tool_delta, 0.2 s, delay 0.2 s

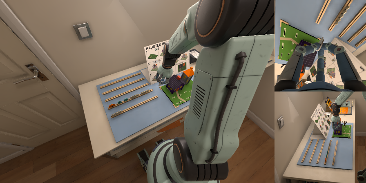R 168 555 471, 0 100 7, -44 -6 90, 1, tips 0 -9 147, 7 5 146, -6 5 146. Base. Camera 709, 0 82 57, 100 0 0

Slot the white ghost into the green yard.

R451419496494500500499t500510495i490493494m510492493
